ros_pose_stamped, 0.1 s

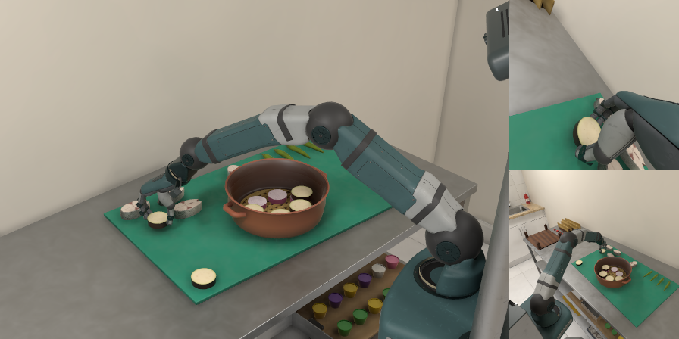R 778 65 44, 0 0 -100, 100 7 0, 49, tips 15 13 124, 21 77 125, 4 76 125. Base. Camera -178 1218 1080, 43 -74 -52, -86 -50 0
pose: {position: {x: 0.7777, y: 0.0647, z: 0.0440}, orientation: {x: -0.682, y: -0.732, z: 0.002, w: 0.000}}
gripper: {position: 0.0491}
thumb: {thumb_x: 0.0154, thumb_y: 0.0128, thumb_z: 0.1242}
index: {index_x: 0.0208, index_y: 0.0775, index_z: 0.1251}
middle: {middle_x: 0.0036, middle_y: 0.0762, middle_z: 0.1249}
base: {forward: 0.0000, left: 0.0000, turn_left: 0.000}

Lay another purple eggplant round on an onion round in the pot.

pose: {position: {x: 0.7619, y: 0.0459, z: 0.0768}, orientation: {x: -0.691, y: -0.723, z: 0.002, w: 0.000}}
gripper: {position: 0.0343}
thumb: {thumb_x: 0.0159, thumb_y: 0.0205, thumb_z: 0.1235}
index: {index_x: 0.0204, index_y: 0.0719, index_z: 0.1246}
middle: {middle_x: 0.0037, middle_y: 0.0742, middle_z: 0.1250}
base: {forward: -0.0001, left: 0.0000, turn_left: 0.000}
